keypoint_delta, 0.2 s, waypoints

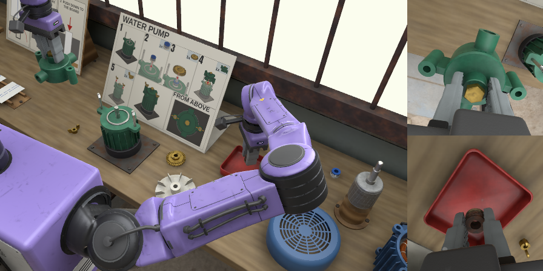R 143 796 682, 0 100 0, 23 0 -97, 23. L -393 593 859, 0 100 0, 89 0 -46, 31. Base. Camera 863, 1 72 69, 100 -2 0

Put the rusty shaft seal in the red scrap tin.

R500525500502500490498500510 L500499499491499504509499495
